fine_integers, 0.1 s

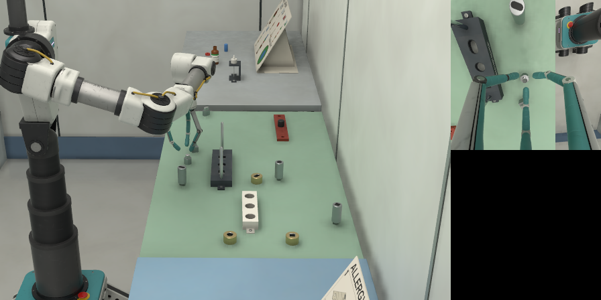R 452 134 74, -1 -1 -100, -79 62 0, 35, tips 0 -24 200, 21 12 200, -21 12 200. Base. Camera 588 -2001 1109, 0 90 -44, 100 0 0
45248,13444,7395,13677,-28199,41,3514,0,-2399,19955,2058,1223,19960,-2060,1225,19961,0,0,0

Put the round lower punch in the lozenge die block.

45692,15111,5820,13726,-28288,-19,3566,0,-2461,19961,2084,1249,19968,-2084,1250,19969,-1,-6,1
